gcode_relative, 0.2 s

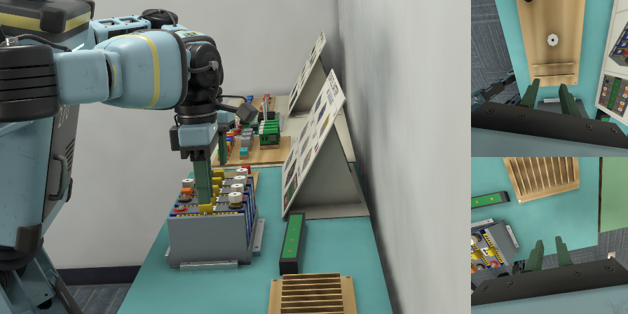R 375 -330 207, 0 -2 -100, -10 -99 2, 24. L 372 233 111, 0 0 -100, 92 -39 0, 39. Base. Camera 440 -1474 572, -1 97 -26, 100 -1 -9

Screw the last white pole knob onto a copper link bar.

T2 G91 G1 X6.5 Y27.1 Z-14.1 A-0.1 B0.1 C14.0 S39.0
